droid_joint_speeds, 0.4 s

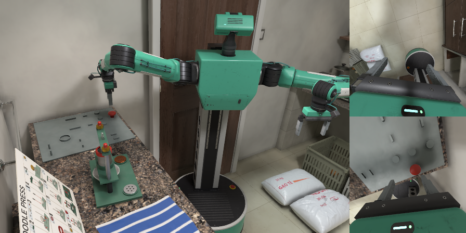R joints 121 41 81 122 76 67 -86, -2 -651 139, -1 0 -100, -97 -24 0, 74. L joints 84 68 -72 126 96 -101 58, 448 317 188, 0 0 -100, 0 -100 0, 110. Torso joints 682. Base. Camera 1448 -392 814, -88 7 -47, 7 100 3

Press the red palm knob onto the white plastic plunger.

[0.04, 0.31, 0.19, -0.08, 0.21, -0.22, -0.20, 0.33, 0.00, 0.00, 0.00, 0.00, 0.00, 0.00, 0.00, 0.00, 0.000, 0.000, 0.000, 0.000]
